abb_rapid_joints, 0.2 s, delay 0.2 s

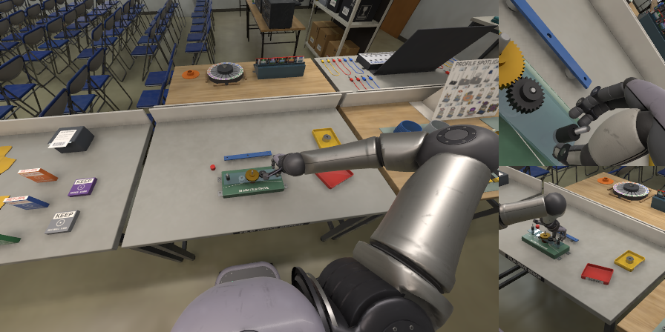R joints 122 50 29 121 41 43 -83, 480 -172 880, 0 0 -100, 100 -1 0, 28, tips 13 19 105, 20 59 105, 5 60 105, -8 34 55. Torso joints 789. Base. Head -8 55. Camera 122 -12 1451, 57 -8 -82, -14 -99 0
MoveAbsJ [122.3,49.8,29.4,121.3,40.5,42.6,-83.2], vmax, fine, tool0;
g_MoveTo 28.2;
Set_thumb [12.7,18.8,104.7];
Set_index [20.0,59.3,105.3];
Set_middle [4.8,59.8,104.9];
Set_ring [-8.5,33.5,55.3];
Set_torso [788.6];
Set_base [0.0,0.0,0.0];
Set_head [-7.9,55.0];

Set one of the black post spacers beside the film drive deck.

MoveAbsJ [122.1,49.7,29.3,120.8,40.6,42.2,-83.4], vmax, fine, tool0;
g_MoveTo 17.9;
Set_thumb [12.7,23.8,104.7];
Set_index [20.0,54.3,105.3];
Set_middle [4.8,55.8,104.9];
Set_ring [-8.5,33.5,55.4];
Set_base [0.0,-0.2,0.0];
Set_head [-7.8,54.9];
